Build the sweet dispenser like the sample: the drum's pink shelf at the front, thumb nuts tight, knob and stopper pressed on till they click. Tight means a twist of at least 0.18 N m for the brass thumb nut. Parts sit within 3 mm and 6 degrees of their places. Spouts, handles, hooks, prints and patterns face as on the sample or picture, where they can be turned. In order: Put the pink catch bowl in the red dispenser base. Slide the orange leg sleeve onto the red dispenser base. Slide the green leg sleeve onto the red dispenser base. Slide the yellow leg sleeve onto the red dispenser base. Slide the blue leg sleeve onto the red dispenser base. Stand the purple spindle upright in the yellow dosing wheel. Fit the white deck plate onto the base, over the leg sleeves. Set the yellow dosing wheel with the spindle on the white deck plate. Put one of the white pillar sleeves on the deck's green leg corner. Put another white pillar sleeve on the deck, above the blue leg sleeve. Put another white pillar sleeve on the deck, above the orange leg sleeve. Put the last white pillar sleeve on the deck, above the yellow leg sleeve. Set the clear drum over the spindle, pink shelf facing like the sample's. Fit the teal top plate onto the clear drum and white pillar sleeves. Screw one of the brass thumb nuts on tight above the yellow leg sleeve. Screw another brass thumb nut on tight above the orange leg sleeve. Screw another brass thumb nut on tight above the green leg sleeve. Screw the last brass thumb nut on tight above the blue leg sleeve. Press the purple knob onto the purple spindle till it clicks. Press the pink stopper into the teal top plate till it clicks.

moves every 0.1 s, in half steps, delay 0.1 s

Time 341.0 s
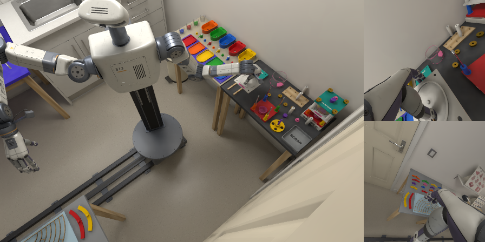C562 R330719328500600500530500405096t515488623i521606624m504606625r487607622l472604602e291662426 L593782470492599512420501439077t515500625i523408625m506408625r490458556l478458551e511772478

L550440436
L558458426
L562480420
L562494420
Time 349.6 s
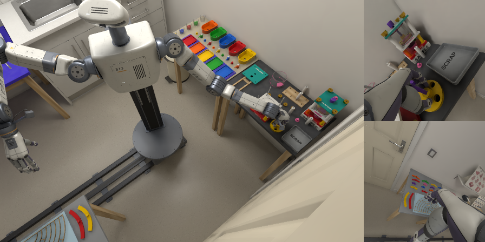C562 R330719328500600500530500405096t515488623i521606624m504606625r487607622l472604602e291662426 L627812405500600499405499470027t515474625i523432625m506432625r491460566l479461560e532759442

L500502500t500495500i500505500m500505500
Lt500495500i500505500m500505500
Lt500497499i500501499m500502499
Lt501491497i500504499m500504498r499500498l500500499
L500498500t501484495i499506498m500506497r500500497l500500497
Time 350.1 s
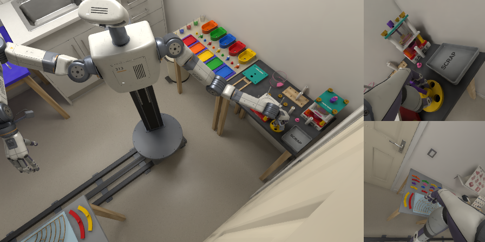C562 R330719328500600500530500405096t515488623i521606624m504606625r487607622l472604602e291662426 L627812405500600499405499470020t515471625i524436625m506436625r490460566l479461559e532759442

L500482500t501482495i499508498m499508497r500500497
L500462500t501483495i499509498m499509497r500500497l501500497
L500440500i499509497r500500497l501500497
L500422500500504500500r500500497
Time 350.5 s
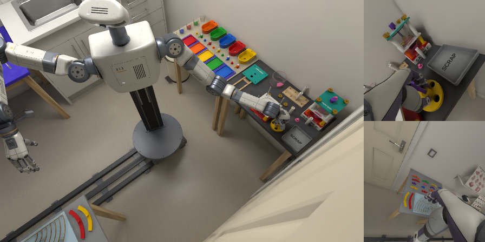C562 R330719328500600500530500405096t515488623i521606624m504606625r487607622l472604602e291662426 L627805405500600499405500470018t515469624i524436626m506437625r490460562l480461556e532759442

L500410500500506500500t502484495i498509497r500500497l500500498
L502402501500506500500
L500398502500508500500r500499497l500499498e523480509
L497400505500508500500
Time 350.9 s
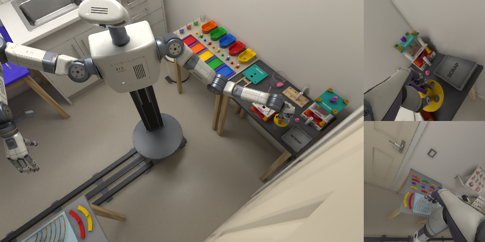C562 R330719328500600500530500405096t515488623i521606624m504606625r487607622l472604602e291662426 L627787405500600499403500474018t515469624i524436625m506437625r491460559l479461554e535756444

L487410524500510502500
L479426547500514502500r499499499l500499499
L466456568500518500500
L459484583500520500500
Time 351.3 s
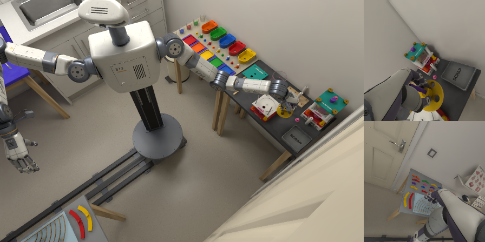C562 R330719328500600500530500405096t515488623i521606624m504606625r487607622l472604602e291662426 L622768414500600499401500485018t515469624i524436625m506437625r490459557l479459552e536757452

L455504590500520502500r500499499l500499499
L457518585500520500500
L467548564500516500500
L479574540500512502500
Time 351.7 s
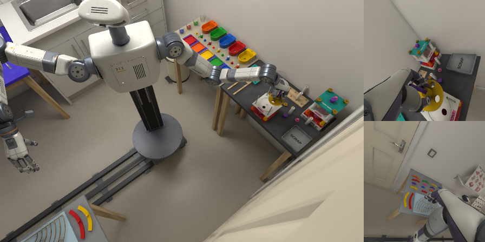C562 R330719328500600500530500405096t515488623i521606624m504606625r487607622l472604602e291662426 L614771431500600499400500498018t515469624i524436625m506437625r490458556l478458551e526765467

L490580519500508502500
L498574507500506500500
L500552500
L500534498500502500500
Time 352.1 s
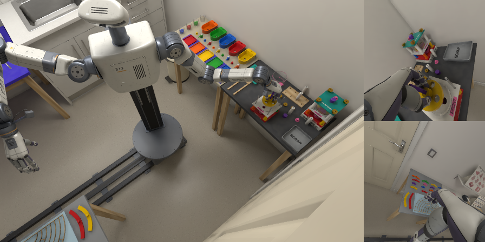C562 R330719328500600500530500405096t515488623i521606624m504606625r487607622l472604602e291662426 L612787434499600499400500504018t515469624i524436625m506437625r490458556l478458551e519770470

L500516498
L500504500
hold
hold
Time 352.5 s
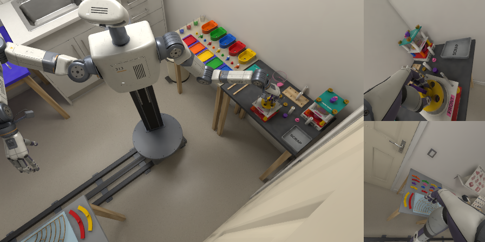C562 R330719328500600500530500405096t515488623i521606624m504606625r487607622l472604602e291662426 L613790434499600499400500505018t515469624i524436625m506437625r490458556l478458551e518770470

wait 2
L498502499501494498500
L498504499503490495500
L498506499
L500508500
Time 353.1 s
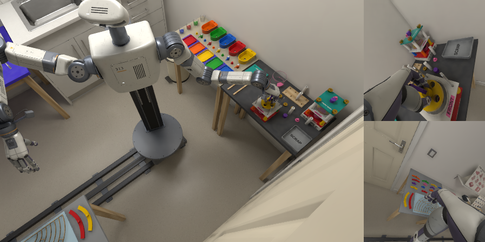C562 R330719328500600500530500405096t515488623i521606624m504606625r487607622l472604602e291662426 L612791434502600501400502500018t515469624i524436625m506437625r490458556l478458551e517771469

L500510502
L500510502
L498510500
L498510500
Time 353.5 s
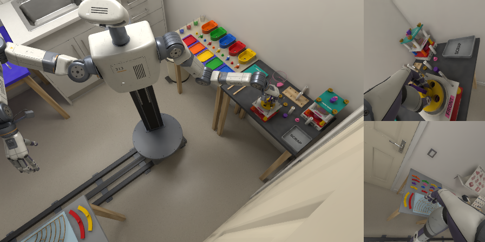C562 R330719328500600500530500405096t515488623i521606624m504606625r487607622l472604602e291662426 L612793434502600501400502500018t515469624i524436625m506437625r490458556l478458551e516771469

L500506500
hold
hold
L500500500500498500500t502488497i499507498m500506498r500499500
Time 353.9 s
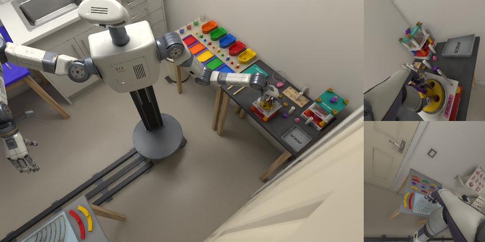C562 R330719328500600500530500405096t515488623i521606624m504606625r487607622l472604602e291662426 L612794434502600501400502500018t515469624i524436625m506437625r490458556l478458551e516771469

L500500500500496500500t501496499i499502499m500502499
Lt500501500i500499500m500499500r500501500
Lt500503500i500497500m500497500r500501500
Lt500505500i500495500m500495500
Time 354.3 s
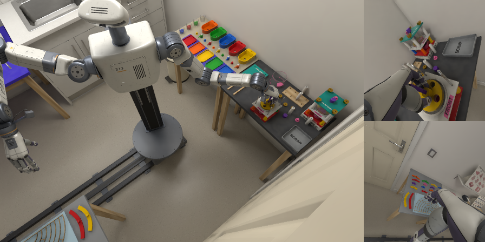C562 R330719328500600500530500405096t515488623i521606624m504606625r487607622l472604602e291662426 L612794434502600501400502499021t515471624i524435625m506435626r490458556l478458551e516771469

Lt500508500i500492500m500491500r500500503l500501504
Lt500506500i500495500m500494500r500501504l500501503
Lr500501507l500502505
L500496500l500500503
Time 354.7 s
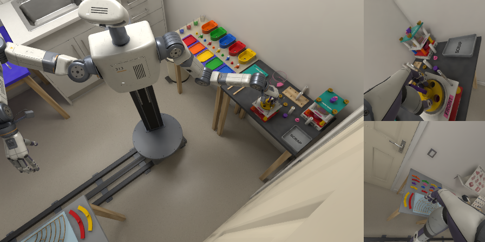C562 R330719328500600500530500405096t515488623i521606624m504606625r487607622l472604602e291662426 L612794434502600501400502499035t515478624i524428625m506428625r490459560l478459554e516771469

L500482500r500500504l500500503
L500462500l500500502
L500440500r500500502e522488505
L500422500t500499500m501501500l501501502e530482505
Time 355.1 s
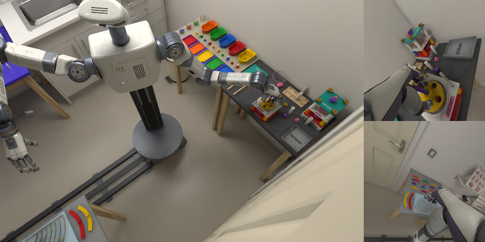C562 R330719328500600500530500405096t515488623i521606624m504606625r487607622l472604602e291662426 L612789434502600501400502499036t515479624i524428625m506428625r490460565l478460558e519770469

L502408500t500494499i500502500m500503499
L510408500t500499500i499500500m500501500
L544448493500502500500t501494499i499503500m500503499r500500499
L579488486500506500500t500501500i500499500m500499500r499500500
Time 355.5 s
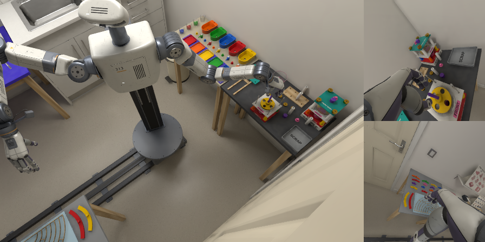C562 R330719328500600500530500405096t515488623i521606624m504606625r487607622l472604602e291662426 L614770434502600501400502499032t515476624i523429625m506429625r490460566l479461559e528764467

L597510484500506500500t500495499i500503499m500503499r500500499
L603516482498506499500t500502501i501500500m500500501r500500501
L601520483498506499500
L595526484500506498500
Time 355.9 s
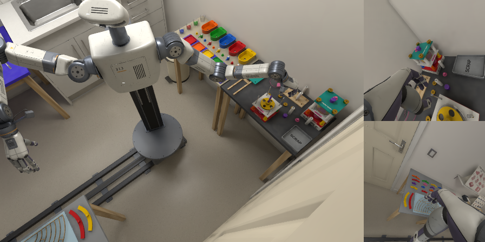C562 R330719328500600500530500405096t515488623i521606624m504606625r487607622l472604602e291662426 L635772430501600500400501503029t515474624i524430625m506431625r490460566l479461559e541752461

L575550487499506496500t500501500
L555574490499504496500
L532582494
L512574497500502498500
